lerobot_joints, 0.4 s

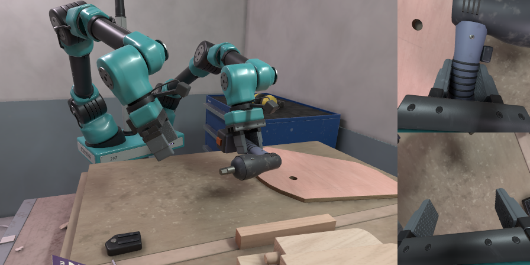R joints -2 39 73 3 50 127, 764 -266 135, 31 37 -87, 77 -64 0, 94. L joints -16 61 47 155 -56 7, 824 -41 92, 37 -7 -93, -28 -96 -4, 37. Camera 1251 -574 345, -73 61 -30, 64 77 1
{"right_j1.pos": -2.0, "right_j2.pos": 38.7, "right_j3.pos": 72.8, "right_j4.pos": 2.7, "right_j5.pos": 50.2, "right_j6.pos": 127.1, "right_grip.pos": 100, "left_j1.pos": -16.4, "left_j2.pos": 61.2, "left_j3.pos": 47.5, "left_j4.pos": 155.1, "left_j5.pos": -56.4, "left_j6.pos": 7.1, "left_grip.pos": 39}

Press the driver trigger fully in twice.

{"right_j1.pos": -2.6, "right_j2.pos": 34.1, "right_j3.pos": 79.9, "right_j4.pos": 2.1, "right_j5.pos": 47.4, "right_j6.pos": 128.9, "right_grip.pos": 100, "left_j1.pos": -11.4, "left_j2.pos": 59.0, "left_j3.pos": 46.5, "left_j4.pos": 151.4, "left_j5.pos": -58.7, "left_j6.pos": 17.8, "left_grip.pos": 0}
